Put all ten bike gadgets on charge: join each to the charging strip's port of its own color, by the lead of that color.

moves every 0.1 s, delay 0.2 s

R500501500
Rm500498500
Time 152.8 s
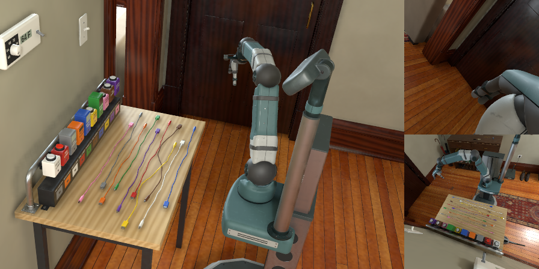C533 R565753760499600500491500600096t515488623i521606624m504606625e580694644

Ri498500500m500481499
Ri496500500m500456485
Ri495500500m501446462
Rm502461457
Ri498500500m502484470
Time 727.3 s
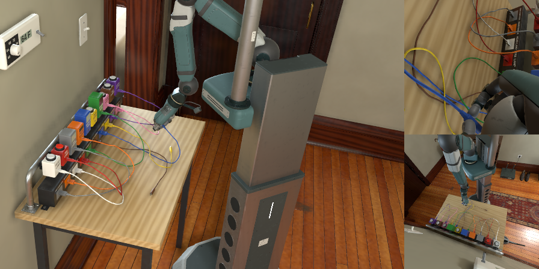C533 R487771668492584553428532438000t518536606i519556608m507545563e505629660

R455491460506482495500
R454493462506482496500
R453496464506483496500
R451499469506485496500
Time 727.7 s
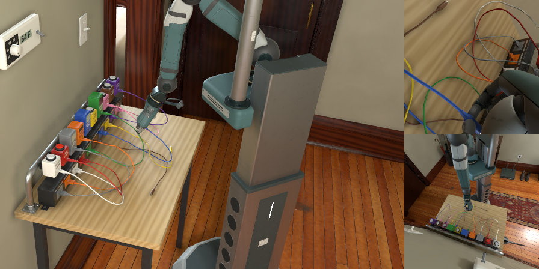C533 R469767656483582555450541424000t518536606i519556608m507545563e508624649

R451503475506487496500
R452507482505490497500
R454510489505492497500
R459511493504495498500
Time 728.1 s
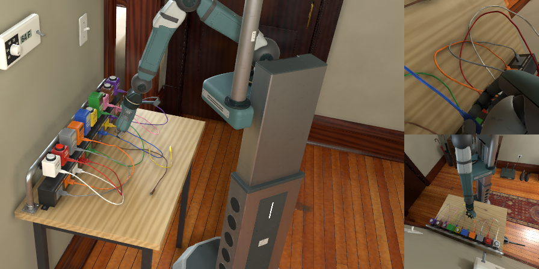C533 R448767648475579556470549418000t518536606i519556608m507545563e505628643

R465510495503497499500
R474508495
R483506495
R492503494501501501500
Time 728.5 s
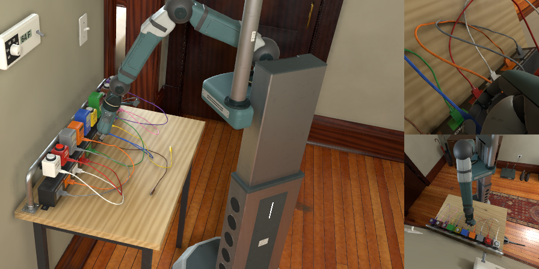C533 R431771648474578557478553418000t518536606i519556608m507545563e499639643

Rt500506498i501492496
Rt500504499i501495497
hold
hold
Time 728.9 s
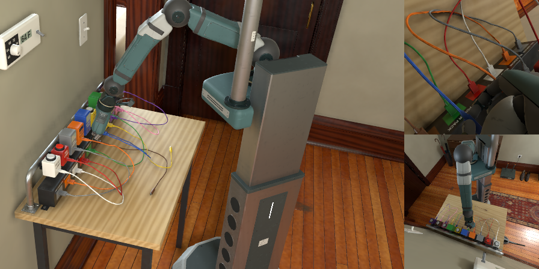C533 R428772649474578557477552418000t518536606i519556608m507545563e498643643

hold
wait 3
R501501492502500498500
R501501492502500496500
R501502492502500494500
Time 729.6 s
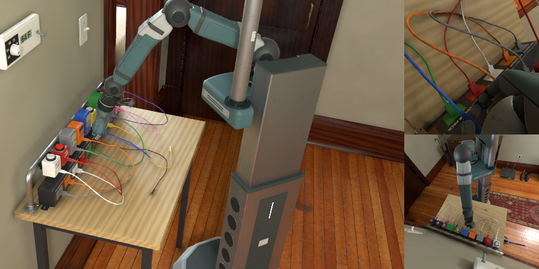C533 R428772649474578557477552418000t518535606i519556608m507545563e498642643

R501503493502500492500
R501503493502499493500
R501502493502499495500
R502501494502500497500
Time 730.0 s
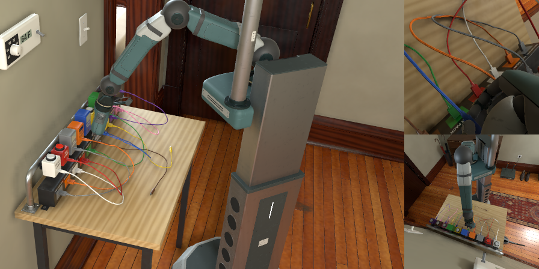C533 R428773648479579558482555418000t518535606i519556608m507545563e497645643

hold
hold
hold
hold
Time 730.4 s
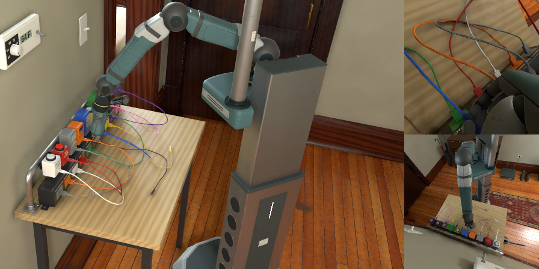C533 R428773648483580558486556418000t518535606i519556608m507545563e496646643

hold
R502500493
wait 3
R498500497
R495500499
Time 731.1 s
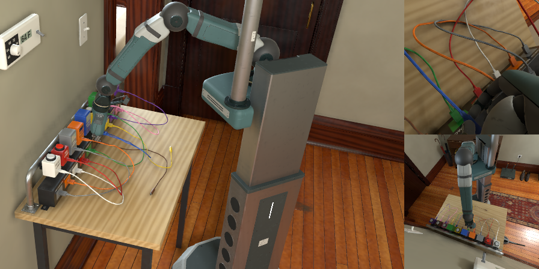C533 R428773648483580558486556418000t518535606i519556608m507545563e496646643

R494500499
R494500497
R495500496
R496500495
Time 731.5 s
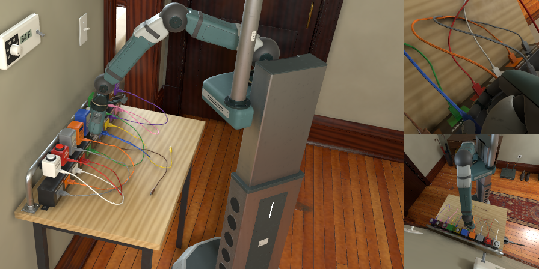C533 R426773649483580558486556419000t518535606i519556608m507545563e496647643

R497499495
R497498494501500501500
Ri501493496
Rt499506497
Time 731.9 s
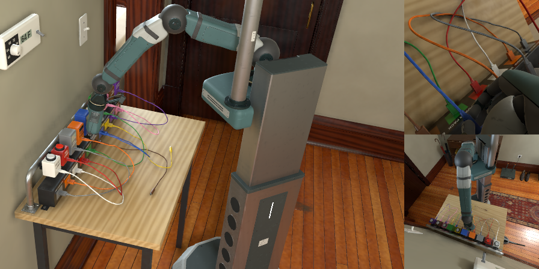C533 R424773649483580558486556419000t518535606i519556608m507545563e496649643

Rt500508497i502491495
Rt499509496i502490494
Rt500512494i503487492m500500501
R499499494502500501500t501520488i504481485
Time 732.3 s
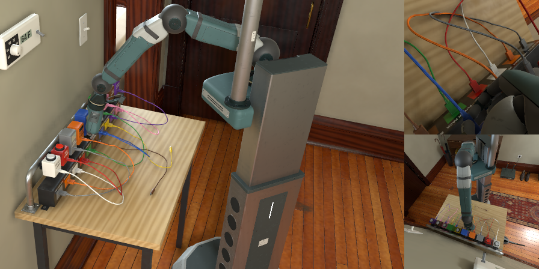C533 R424772649483580558486556419000t519535607i519556608m507545563e496649643

R498498495502499502500t502523485i505478482
R495497496t502524484i506477481
R493498497m500500499
R492498497
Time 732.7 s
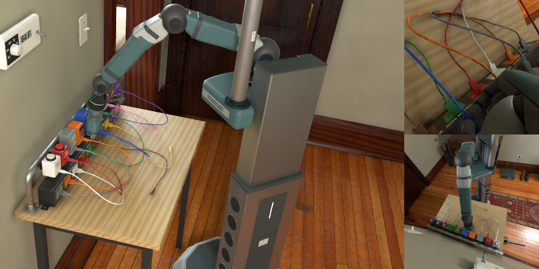C533 R423772649481579558486556418000t519536607i519556608m507545563e496648643

R492497497
R494497496
hold
hold
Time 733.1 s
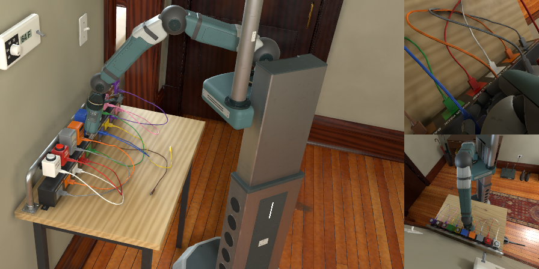C533 R422772650481579558487556419000t519537607i519556608m507545563e495650644

R496497495
R498497495
R501497495
R503497494
hold
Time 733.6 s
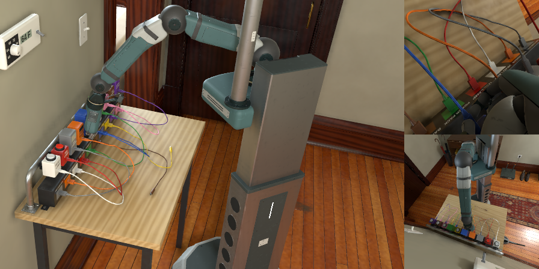C533 R422772650481579558486556419000t519537607i519556608m507545563e495649644

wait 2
Rt503522485i506477481
Rt501511494i503487492
Rt500499500i500499500
Rt500497500i500502500
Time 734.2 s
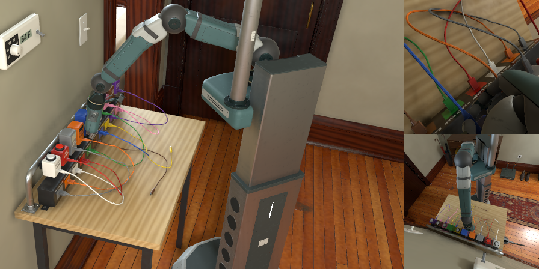C533 R422772650481579558486556419000t518537607i518557609m507545563e496649644

Rt500495500i500504499
Rt500491501i499509498m500499503
Rt500493501i499509499m500499506
Rt500497499i500504499m500500507
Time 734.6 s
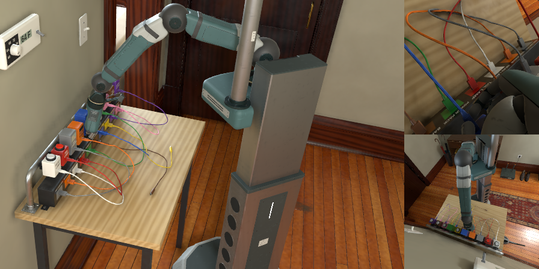C533 R422771650481579558486556418004t518533607i518560609m507545563e496648644

R502501494i500501500m500500506
Ri500499500m500500505
Rm500500504
hold
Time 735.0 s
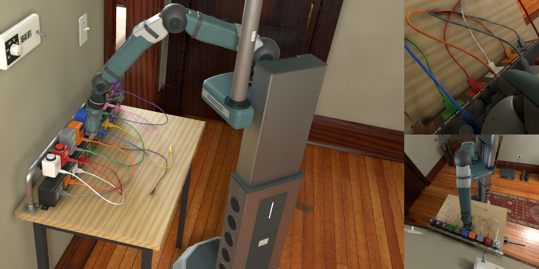C533 R423771650481579558486556418012t518528606i518566608m507544571e496648644

hold
R505498494
R510495492
R519489490502499501500
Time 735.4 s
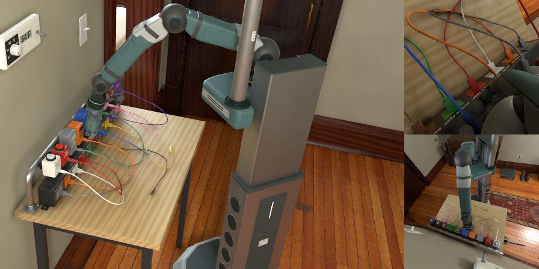C533 R423771650481579558486556418011t518528606i518566608m507544574e496648644

R529482487
R540479485502498500500
R547479484502498500500
R553483485501500500500
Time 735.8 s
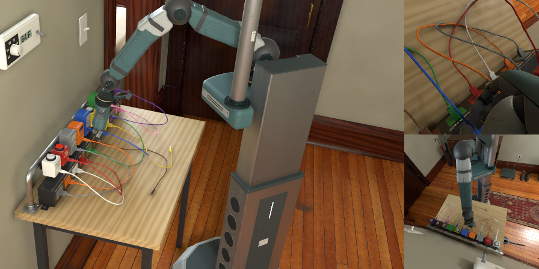C533 R431766648479579557486556418011t518528606i518566608m507544574e499640643

R557488488500504502500
R557499496498513504500
R553512507495522507500
R548522514493528509500
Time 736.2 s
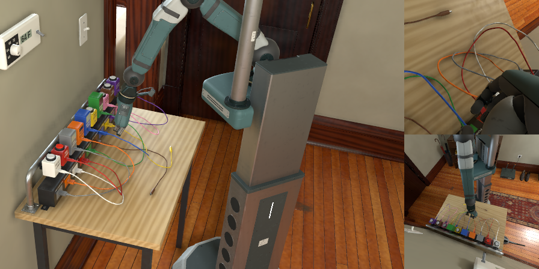C533 R453759646478579557484554418011t518528606i517566608m507544574e508625641

R544527516492531510500
R542527515492531510500
R542526514491531510500
R542525513491530510500
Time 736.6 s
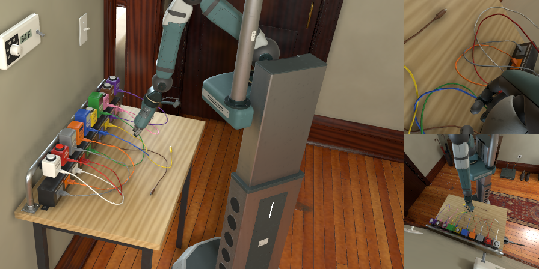C533 R472768655490584553446540426011t518528606i517566608m507544574e508623646

R542525513491530511500
R541525513491530511500
R540524512491530512500
R536522511492528511500
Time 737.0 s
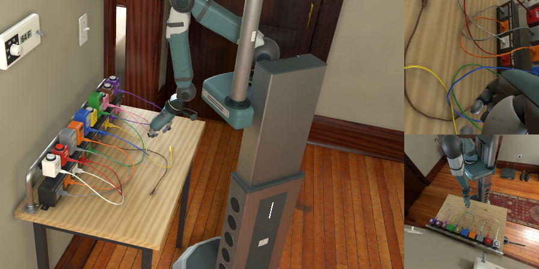C533 R490779665499591542415521452011t518528606i517566608m507544574e502634656

R532520509493525510500
R524515505495519508500
R515510500497513506500
R507506496499507503500
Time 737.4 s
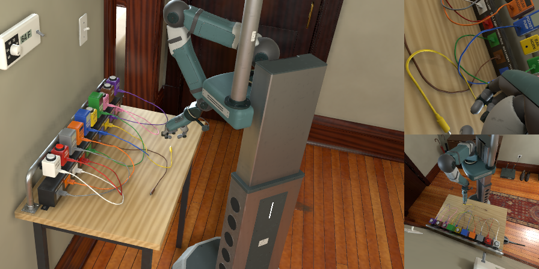C533 R504787672500595530401504486011t518528606i517566608m507544574e497653670

R501503493500503501500
R499501492
hold
hold
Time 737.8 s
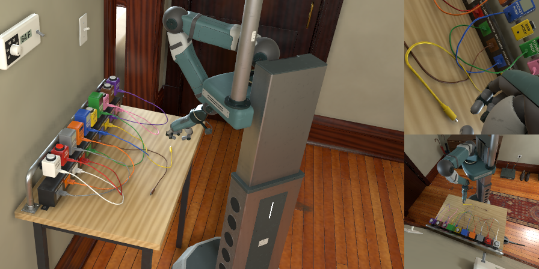C533 R508789674498596528400500495011t518528606i518566608m507544574e496661675

R495503491501499500500
R492508491502497500500
R486515492504495500500
R481521492505493500500
R482525492505493500500
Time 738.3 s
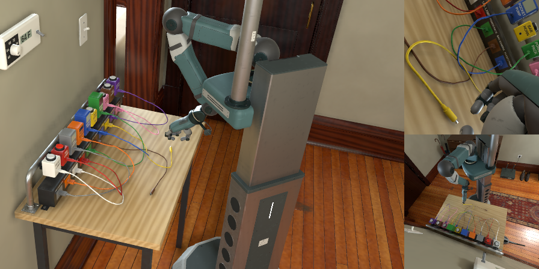C533 R506791674498596529400500492011t518528606i517566608m507544574e496662675

R488525491503496500500
R494521491
R497515490
R498511491
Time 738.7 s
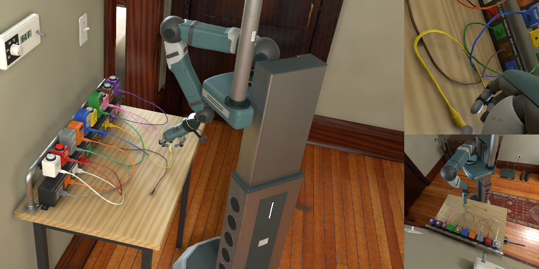C533 R500801674495594534401500484011t518528606i517566608m507544574e495669673

R498508491
R498505491
hold
hold
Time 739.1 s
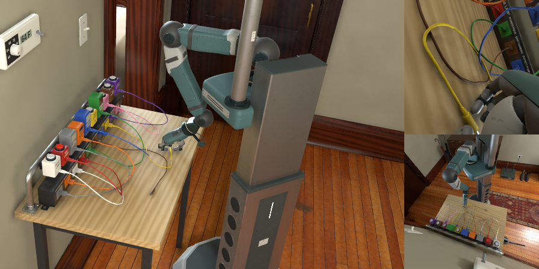C533 R500805674495594534401500484011t518528606i518566608m507544574e495674673

Rt500501500i500499500
Rt500505500i501495500
hold
Ri501495500
Ri500496500
Rt500501500i500496500
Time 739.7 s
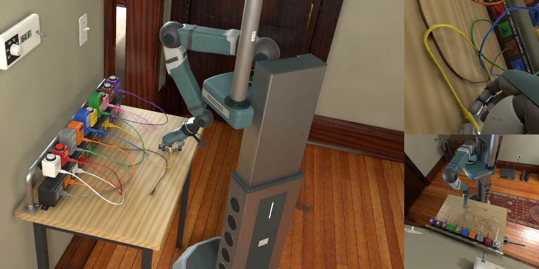C533 R500805674495594534401500484006t518532606i518562607m507544574e495675672

Rt500502500i500496500
Rt500503500i501496501
Rt500499500i500500501
Rt500501499i500499499m499500499
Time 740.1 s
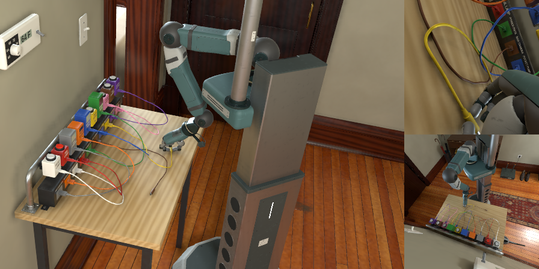C533 R500805674495594534401500484002t518534606i518557607m507544574e495675672

Rt500504497i500497497m500500497
Rt501505497i501496497
Ri501496498m500500497
Rt501504499i501496499m500500497
